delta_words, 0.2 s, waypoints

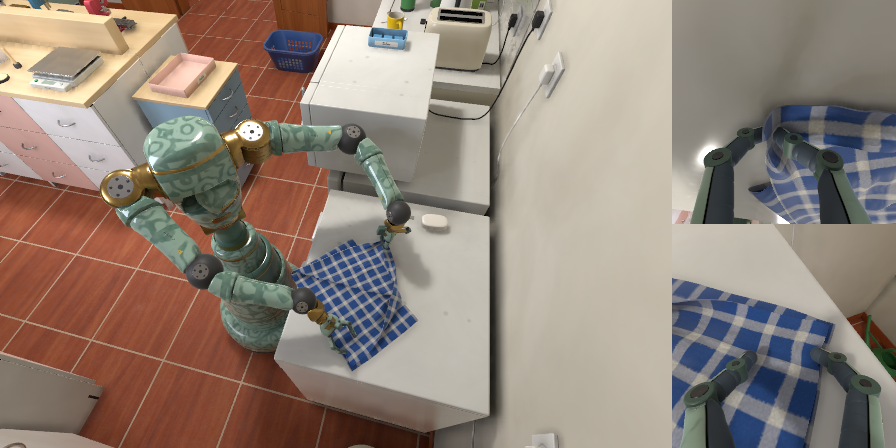R 5 910 238, 66 61 -45, -54 -3 -84, 38, tips 0 -25 96, 0 24 97. L 117 925 542, -18 98 -1, 7 0 -100, 0, tips 0 -3 93, 0 -12 95. Camera 1784, -3 83 56, 100 3 0

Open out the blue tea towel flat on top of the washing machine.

R right 6 down 12 away 2 tipaway 0 open 1t500500500i500501500 L down 2t500474469i500540453
